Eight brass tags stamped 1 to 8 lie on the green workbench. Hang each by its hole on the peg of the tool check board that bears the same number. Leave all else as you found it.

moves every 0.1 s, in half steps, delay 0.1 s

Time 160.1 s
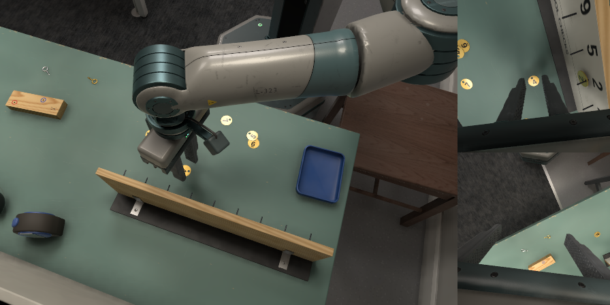C567 R434604386500600500557500418128e427550471 L484650303499600496454497411033e566578323

L496508502
hold
hold
hold
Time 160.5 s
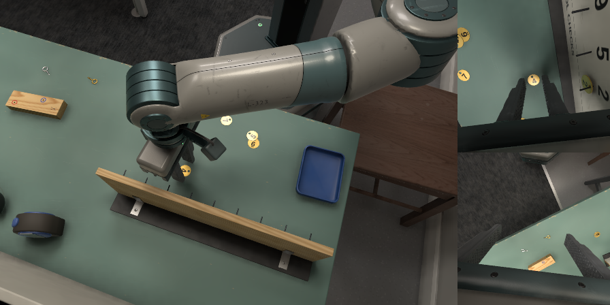C567 R434604386500600500557500418128e427550471 L483652303500600500460500409033e564579324

L497510499502498499500
L497518499
L497524499502498499500
L498522501
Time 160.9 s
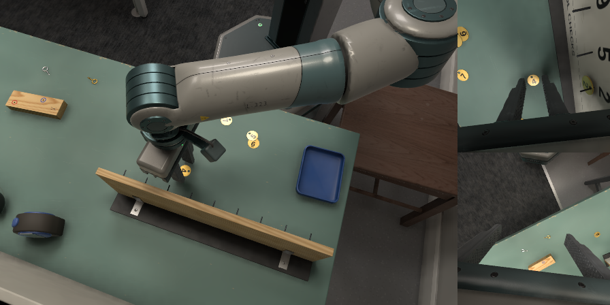C567 R434604386500600500557500418128e427550471 L483654303500600501460501408033e563580324

L498514501
hold
hold
L498508501502500499489
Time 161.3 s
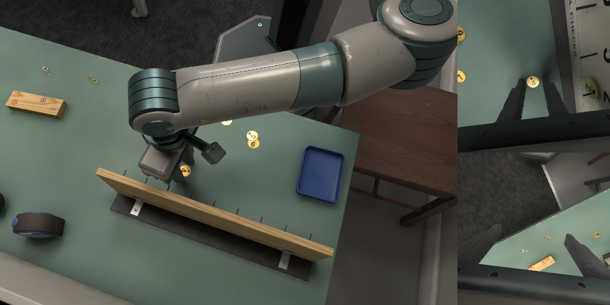C567 R434604387500600500557500418128e427550471 L483655303500600501461501408033e563581323

hold
hold
hold
hold
hold
